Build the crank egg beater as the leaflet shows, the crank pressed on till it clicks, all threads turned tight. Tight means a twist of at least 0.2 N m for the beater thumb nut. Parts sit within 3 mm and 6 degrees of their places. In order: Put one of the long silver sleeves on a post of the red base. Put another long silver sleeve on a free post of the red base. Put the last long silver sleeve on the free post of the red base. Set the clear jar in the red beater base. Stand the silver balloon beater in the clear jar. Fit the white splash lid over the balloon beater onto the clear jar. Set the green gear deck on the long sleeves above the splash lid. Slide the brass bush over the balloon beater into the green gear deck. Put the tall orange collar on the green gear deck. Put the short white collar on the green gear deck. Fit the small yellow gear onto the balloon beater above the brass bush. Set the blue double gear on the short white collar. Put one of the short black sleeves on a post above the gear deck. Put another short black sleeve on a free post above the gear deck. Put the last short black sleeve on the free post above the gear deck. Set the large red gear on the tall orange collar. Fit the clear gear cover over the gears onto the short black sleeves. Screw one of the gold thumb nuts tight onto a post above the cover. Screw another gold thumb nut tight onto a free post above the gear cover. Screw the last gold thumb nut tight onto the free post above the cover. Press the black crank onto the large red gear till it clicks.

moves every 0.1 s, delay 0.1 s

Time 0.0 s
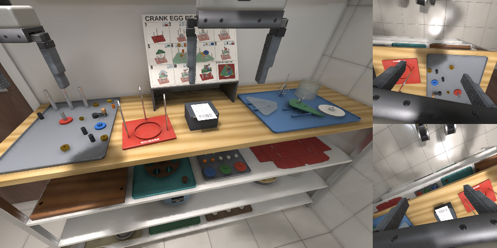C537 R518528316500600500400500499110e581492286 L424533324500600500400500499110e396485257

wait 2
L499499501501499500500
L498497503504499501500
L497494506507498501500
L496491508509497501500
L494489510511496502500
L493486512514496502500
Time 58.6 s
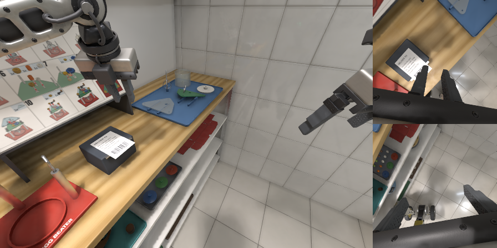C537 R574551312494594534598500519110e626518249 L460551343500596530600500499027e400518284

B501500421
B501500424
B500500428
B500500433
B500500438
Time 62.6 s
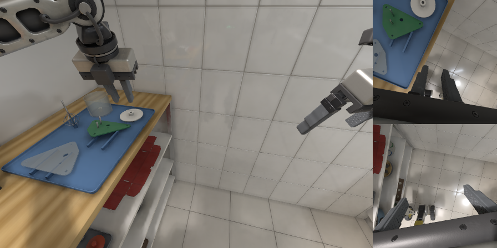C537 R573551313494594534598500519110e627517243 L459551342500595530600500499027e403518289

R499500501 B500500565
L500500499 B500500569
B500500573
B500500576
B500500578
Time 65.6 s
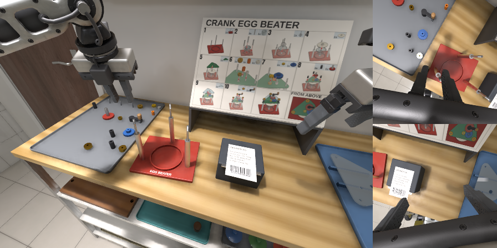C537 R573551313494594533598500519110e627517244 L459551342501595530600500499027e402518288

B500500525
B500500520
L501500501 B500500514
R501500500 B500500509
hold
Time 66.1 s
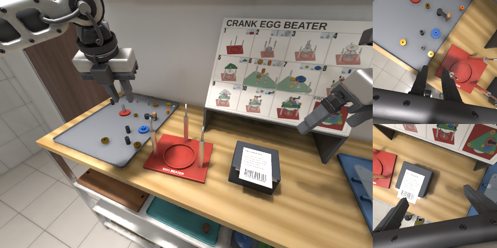C537 R573551313494594534598500519110e627517245 L459551343500595530600500499027e402518287

hold
R502500500500500500460 L499500499
R511502498500502500460 L493500494500501500500
R523504496501503500460 L486500487501502500500
R535506493501504500460 L478499479501503500500
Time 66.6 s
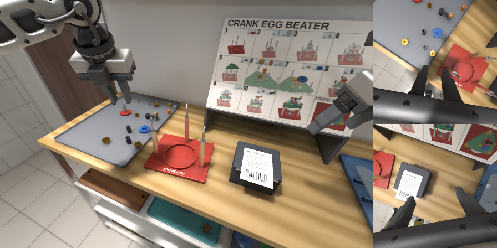C537 R577552312495594534599500517070e627519244 L457551341501595530600500498027e400518286

R544508492501506500460 L472499473501503500500
R548509491501507500485 L467500470501503500500
R549509491501507500500 L465500468501504500500
R550509491501507500500 L465500467501505500500
R551509490501507499500 L465500468501505500500
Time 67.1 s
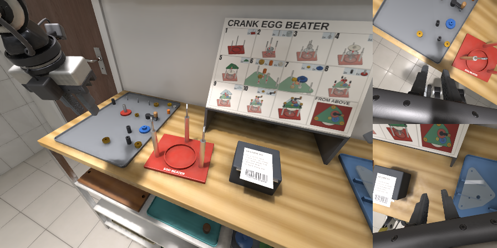C537 R604556307498593537600501505026e630540229 L439551324503594533600500490027e382523266

R552509490501507499500 L467500470500504500500
R552509491501507499500 L470500473500503500500
R551509491501507499500e496516487 L477500478500503500500
R551509491501507500500e496514491 L484500485
R551509491501508500500e496512493 L492500493
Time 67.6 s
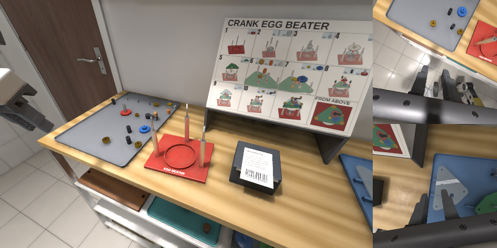C537 R631561302503592539600501492026e628550220 L425551311506594534599500485027e373527248

R551509491501508499500e497507494 L497500498
R551509492501507499500e498505495
R551509492501507499500e499502497 L500500500
R551508491501507499500e500499500
R551508491502507499500e501497502
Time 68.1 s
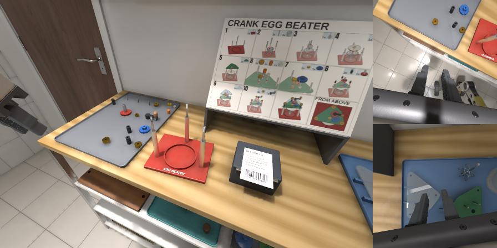C537 R656566297508592539598501480026e627553219 L424551310505594534599500485027e373528246

R551508492502507499500e502495505
R551508492501507499500
R551508492501507499500
R551508492501507498500 L500500500
R547509492501507498500
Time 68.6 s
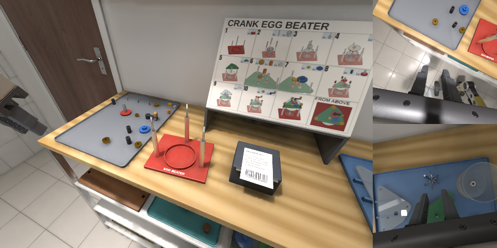C537 R683571292512591540595501468026e628548222 L424551310505594534599500485027e373527247

R540511494501506499500
R525513497501504499500
R510514499e500502503
R503509501
hold
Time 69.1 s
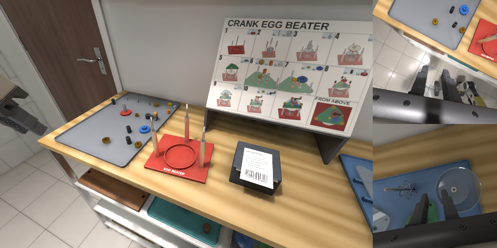C537 R697578289516590540592501461026e630543227 L424551310505594534599500485027e373527247

R500499501
hold
R500501500
R502506503
R503512505500500499500
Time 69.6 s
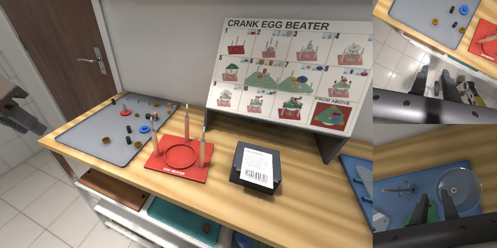C537 R697579289517590540592500461026e630543227 L424551310505594534599500485027e373527247

R502517504
R501520502
R501519500
R500515500
R500508500
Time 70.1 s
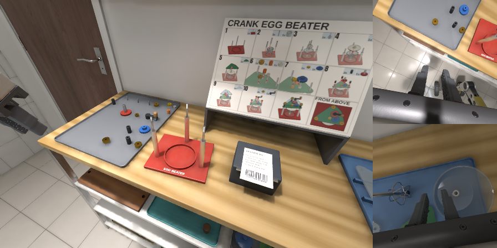C537 R698588291517590540592500461026e630543228 L424551310505594534599500485027e373527247

hold
R500499500
R500500500500500500474
hold
hold
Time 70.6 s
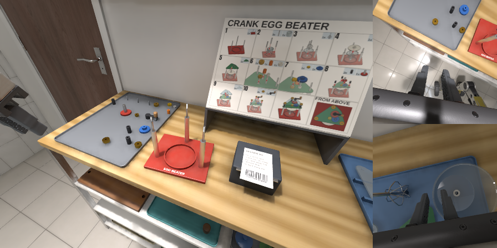C537 R698589291517590540592500461005e630543227 L424551310505594534599500485027e373527247

hold
hold
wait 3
R499499501
hold
hold
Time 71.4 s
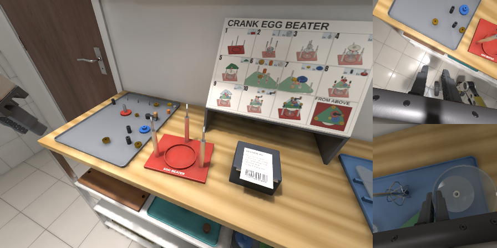C537 R698589291517590540592500461005e630543227 L424551310505594534599500485027e373527247

hold
R500493500
R500487500
R500485501
R500487500
R500492499
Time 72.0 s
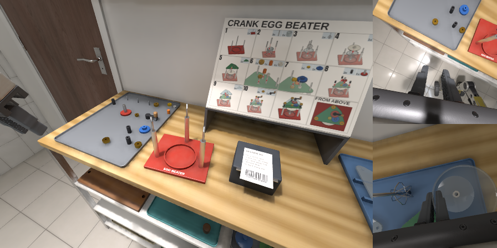C537 R698584291517590540592500461005e630542228 L424551310505594534599500485027e373527247

hold
hold
hold
R498491496
R495481492e499509495
R488470489
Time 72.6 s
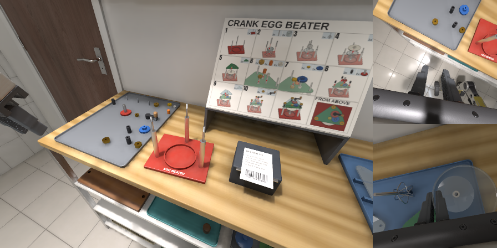C537 R698582290517590540592500461005e630542227 L424551310505594533599500485027e373527247

R480464488500499500500
R469464489500498500500
R460467493500496500500
R454474499500493500500e496513489
R449480504500491500500e496512492
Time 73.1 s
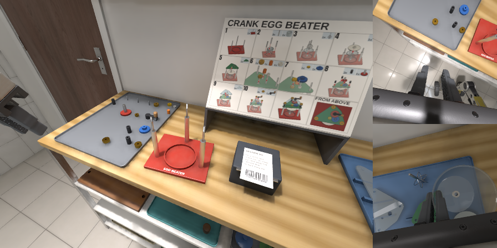C537 R682563285516590541594499465005e627550219 L424551310505594533599500485027e373527247

R447487509500491500500e497505488
R446491511499491501500e498497485
R445493512499491501500e499494487
R445494512500492501500e499495490
R445495512500492501500e500496497
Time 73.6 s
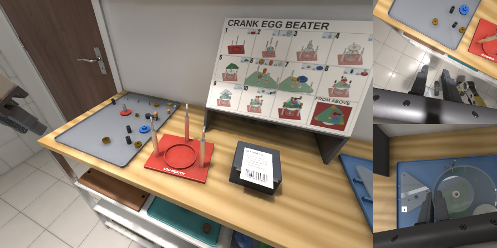C537 R654557290510590543598499479005e626550212 L424551310505594533599500485027e373527247

R445494513500492501500e501497502
R445494513500491500500e502496506
R445494513500491500500e503495508
R445495513500492501500e504492512
R445495513500492501500e505489515
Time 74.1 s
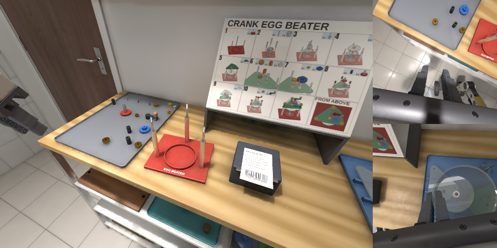C537 R629554296504590544600499492005e627549214 L424551310505594534599500485027e373528247

R446494512500492500500
R446494512500492500500
R445494512500492501500
R445494512500492501500
R446494512500492500500
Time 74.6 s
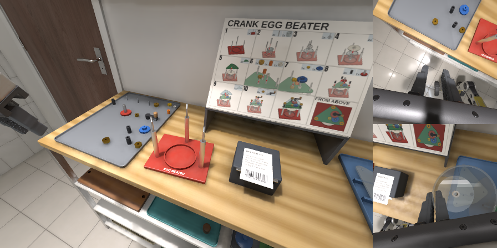C537 R600551302498590544600499506005e630540224 L424551310505594533599500485027e373527247

R446495512500492500500
R446495512500492500500
R446494512500492500500
R446493511500492501500e487467540
R446494511500492501500e483466539
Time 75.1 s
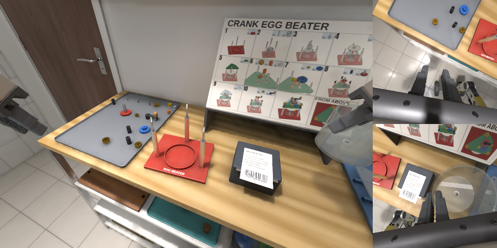C537 R571548309492590543598499520005e628525244 L424551310505594534599500485027e373527247

R447494512500492500500e478467540
R447494512500492500500e474470540
R447493512500493500500e470472539
R447493512501493501500e467475536
R447494512501492501500e464479534
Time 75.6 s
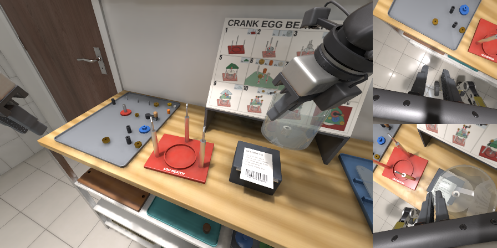C537 R539545316485590541594499535005e612505269 L424551310505594534599500485027e373527247

R447494512500492500500e461481532
R447494512500492500500e458484530
R447494512501492500500e458487527
R447493511501493500500e457489524
R448493511500493500500e456492521
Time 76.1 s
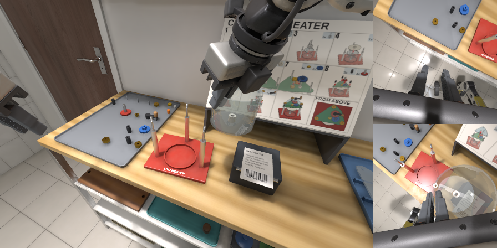C537 R514542322480590538588499547005e594498283 L424551310505594534599500485027e373527247

R450495511500493500500e457495517
R456498511501493501500e462498514
R471505507501495501500
R487511504
R498509502
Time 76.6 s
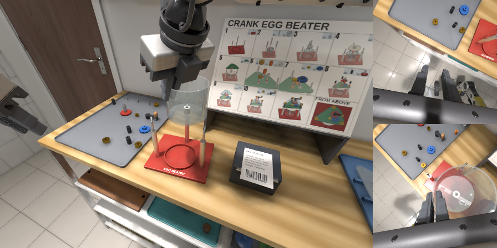C537 R489542327475590536582500558005e573497292 L424551310505594534599500485027e373528247

hold
hold
hold
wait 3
R500500499
hold
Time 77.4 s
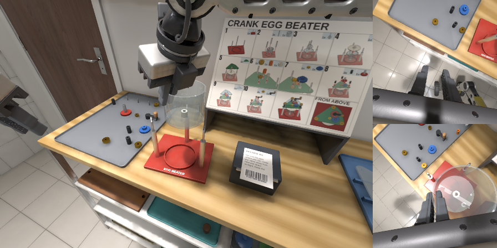C537 R489544327475590536582500558005e573497292 L424551310505594533599500485027e373527247

hold
hold
R495500507500500499500
R491504514
R491516514
R494527510
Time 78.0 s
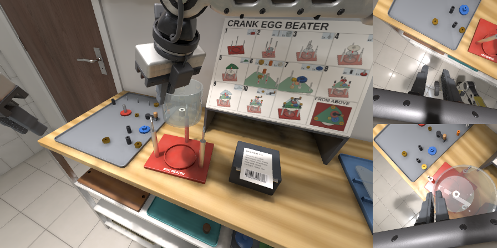C537 R487545330476590536582499558005e570498294 L424551310505594534599500485027e373527247

R497534504
R499537501
R500538500
R500538499
R500538499
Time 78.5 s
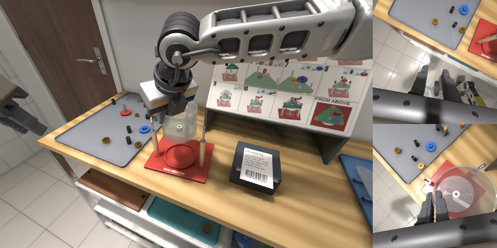C537 R485563333475590536582499558005e569505298 L424551310505594534599500485027e373527247

R500537499e496513505
R500533500
R500526500
R501517500
R501510500
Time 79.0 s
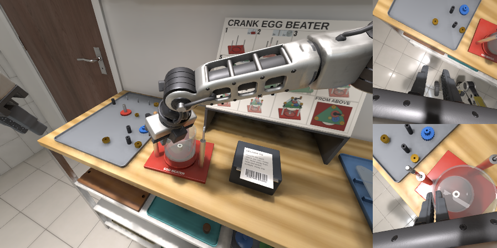C537 R485581333475590536582499558005e567513301 L424551310505594533599500485027e373527247

R500507500
R500507500
R500507500
R500507500
hold
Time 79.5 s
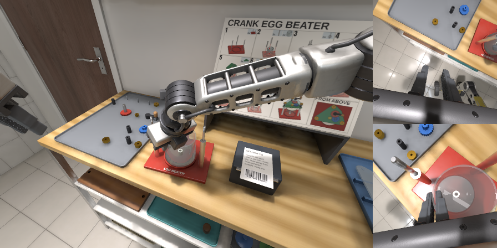C537 R485586333475590536582500558005e567516302 L424551310505594534599500485027e373527247

hold
hold
R500500500500500500520
hold
hold
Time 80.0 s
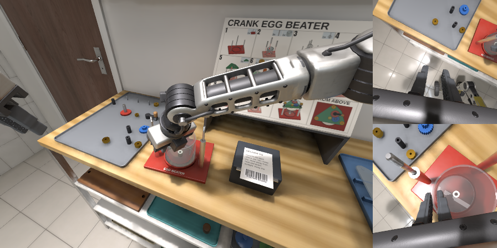C537 R485587333475590536582500558024e567516302 L424551310505594534599500485027e373527247

hold
R500494500
R500485500
R500472500
R501460500
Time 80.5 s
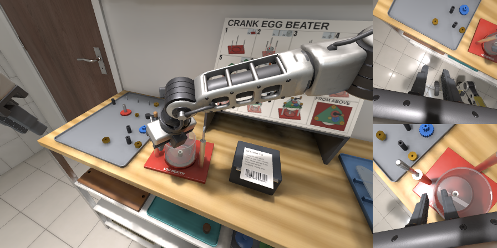C537 R485583333475590536582499558025e567515301 L424551310505594533599500485027e373527247

R501452500e503475491
R500448500
R507452499500501499503
R522463497499503499500
R538478495498504499500
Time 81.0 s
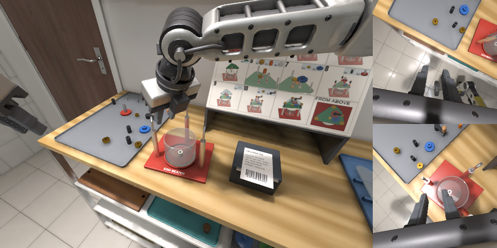C537 R488558332477590536582499557028e570503297 L424551310505594534599500485027e373527247

R548492494498505499500
R553501493498506499500
R554504493498507499500
R554503493498507499500e542505477
R555503493498507498500e540505474
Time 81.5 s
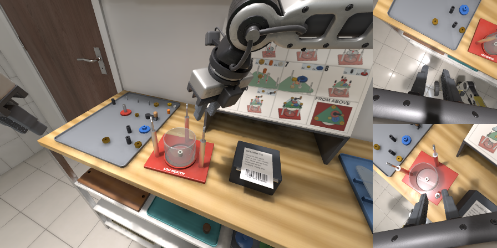C537 R517555328482592535589500546028e595503285 L424551310505594533599500485027e373527247

R555503493498506498500
R554503493497506499500
R554503492497507499500
R554503492498507499500
R554503493498506499500
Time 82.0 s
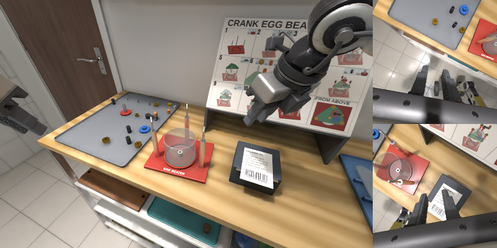C537 R544556324487593534593500536028e612509272 L424551310505594533599500485027e373527247

R554502493497506499500e524516466
R554502493497507498500e521516466
R554502493498507498500e518519467
R554503493498507499500e515521469
R554503492498507499500e512520470
